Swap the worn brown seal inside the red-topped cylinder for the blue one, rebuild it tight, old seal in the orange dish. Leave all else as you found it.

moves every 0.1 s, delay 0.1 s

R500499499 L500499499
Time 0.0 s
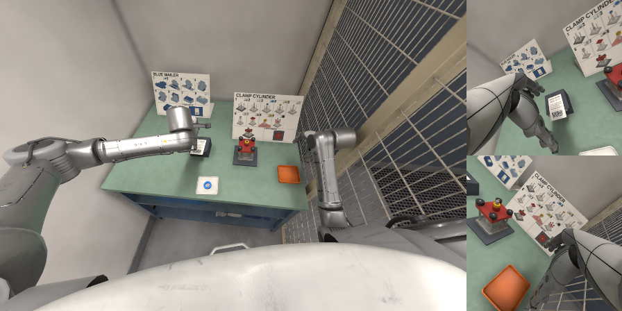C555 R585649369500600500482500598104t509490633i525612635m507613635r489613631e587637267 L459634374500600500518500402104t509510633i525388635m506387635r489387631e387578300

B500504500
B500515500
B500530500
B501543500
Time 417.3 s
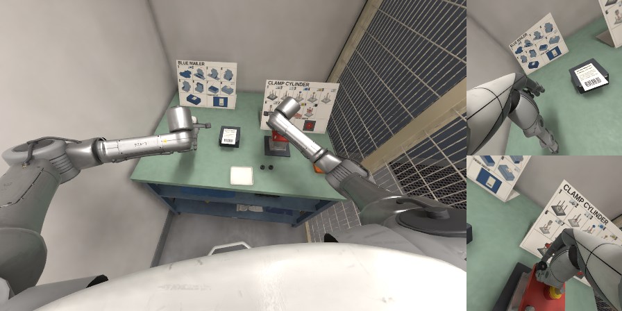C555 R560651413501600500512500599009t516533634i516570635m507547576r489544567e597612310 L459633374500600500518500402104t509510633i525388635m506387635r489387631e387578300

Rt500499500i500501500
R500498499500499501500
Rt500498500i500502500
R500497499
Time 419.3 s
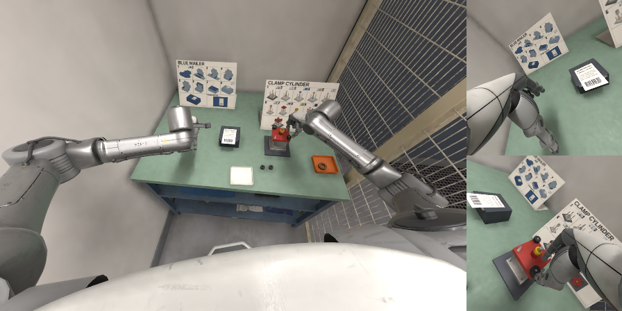C555 R576643394500600500466500594017t515528634i517574635m507547580r489544571e627602292 L459633374500600500518500402104t509510633i525388635m506387635r489387631e387578300

hold
R499499499500500500500
hold
hold
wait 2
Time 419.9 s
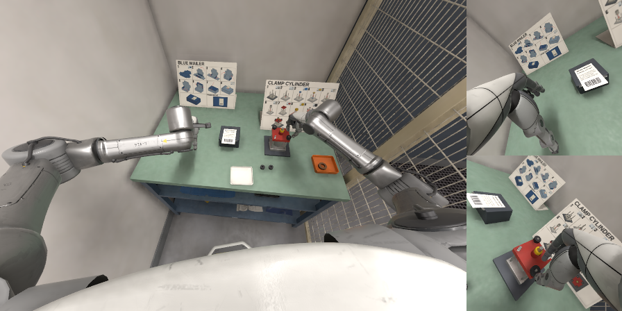C555 R576643394500600500465500594017t515528634i517574635m507547580r489544571e627602292 L459633374500600500518500402104t509510633i525388635m506387635r489387631e387578300

R499498498
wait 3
R499506499
R499514499t500502500
R500518499t501505500i500496500
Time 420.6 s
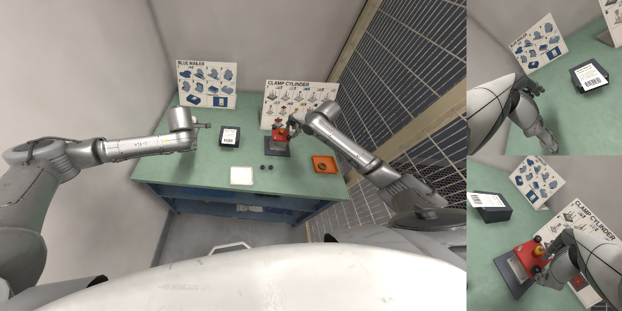C555 R576645393500600500465500594017t515528634i517574635m507547580r489544571e627602292 L459633374500600500518500402104t509510633i525388635m506387635r489387631e387578300

R500515499
R499509499t501504500i500496500
R498503499500502500500t500500501i500496500
R499500499500510500500t500502499i500498499
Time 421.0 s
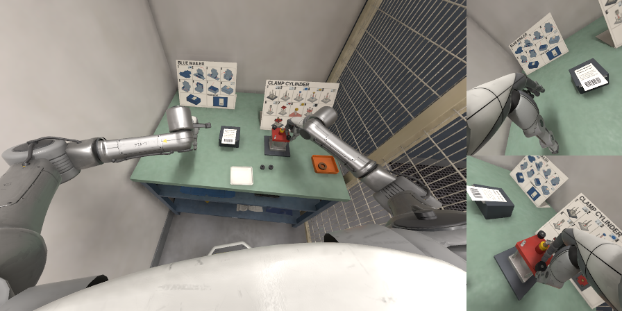C555 R576651394500600500465500594011t515531634i517571635m507547580r489544571e625605291 L459633374500600500518500402104t509510633i525388635m506387635r489387631e387578300

R499499499500520500500t501510497i501492498m500500498r500500498
R499499499501532500500t502517495i502486496m500500496r500500497
R499499499501542499500t501518494i502484495r500500497
R499499499500547499500t502519494i502484495m500500497r500500497
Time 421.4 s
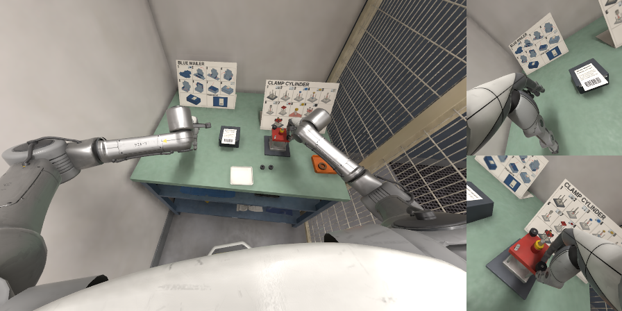C555 R576651394499600500500500600009t516532634i517569635m507547577r489544569e619612290 L458633374500600500518500402104t509510633i525388635m506387635r489387631e387578300

R500499499500548499500t502518495m500500497r500500497e453521517
R500498499500548499500t501518495m500500497r500500497
R499498499500547498500t501514496i501487496
R500499499499539498500t500504499i500496499m500500501r500500501
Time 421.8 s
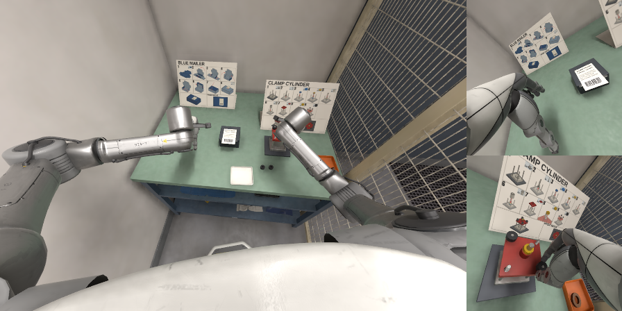C555 R576651394498600500564501577009t516533634i518569635m507547573r489544565e601622294 L459634374500600500518500402104t509510633i525388635m506387635r489387631e388578300

R499499499499528498500t500500499i500501500m500500502r500500502
R500499498499515499500i500501500
R500499498500505499500t500500499i500501500
Rt500499500e501497504
